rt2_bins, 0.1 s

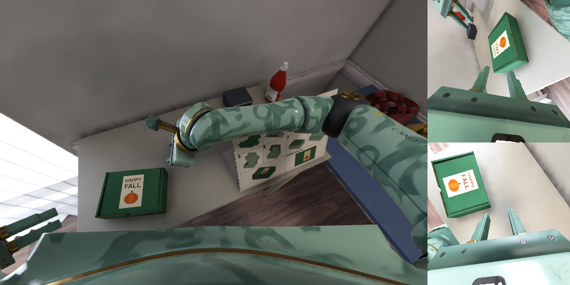R 368 117 152, 18 50 -85, 98 -4 18, 40. L 191 389 150, 59 -61 -53, -44 31 -84, 40. Base. Camera 150 -1 583, 50 -1 -87, -2 -100 0

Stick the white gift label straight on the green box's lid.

1 128 128 128 128 128 128 162 128 128 128 128 128 128 163 128 128 128
